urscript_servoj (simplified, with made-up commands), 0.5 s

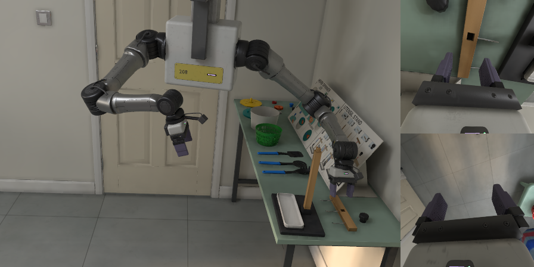R joints 65 20 -73 104 -103 85 -16, 453 29 263, -8 32 -94, 99 9 -6, 94. L joints -32 48 26 94 -125 64 -1, 289 636 63, 28 6 -96, 22 -97 0, 56. Torso joints 437. Base. Camera 1767 297 932, -90 -15 -42, -19 98 6
right: servoj([1.1289, 0.3466, -1.2771, 1.8082, -1.8039, 1.4853, -0.2814])
right: rq_move(0)
left: servoj([-0.5556, 0.8399, 0.4563, 1.6414, -2.1895, 1.1200, -0.0229])
left: rq_move(103)
set_torso([0.437])
set_base([0.000, 0.000, 0.0000])

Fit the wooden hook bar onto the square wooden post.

left: servoj([-0.4526, 0.8173, 0.3437, 1.5094, -2.2153, 1.0461, -0.0689])
left: rq_move(211)
